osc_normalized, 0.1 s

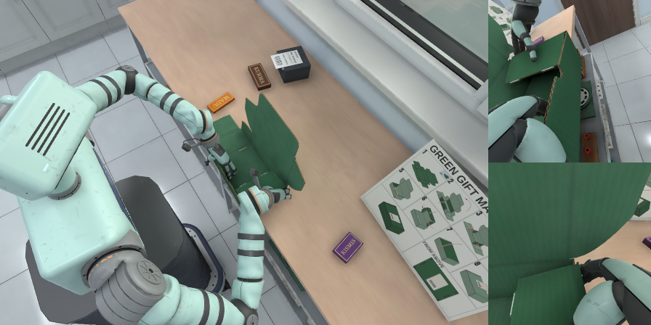R 484 -104 61, 12 60 -79, 79 -54 -29, 81, tips 15 -9 103, 19 98 99, 3 92 102. L 385 72 22, -24 -1 -97, -48 87 11, 81, tips 13 8 103, 18 -90 104, 3 -91 104. Base. Camera 219 -424 1021, 23 42 -88, 84 -54 -4

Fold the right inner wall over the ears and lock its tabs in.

[0.000, 0.000, 0.000, 0.000, 0.000, 0.000, -1.00, -0.005, -0.021, -0.007, 0.002, 0.010, -0.006, -0.002, 0.012, -0.006, 0.002, 0.000, 0.098, 0.000, 0.000, 0.000, -1.00, 0.002, 0.007, -0.003, 0.000, -0.008, -0.004, 0.002, -0.011, -0.007, 0.000, 0.000, 0.000]
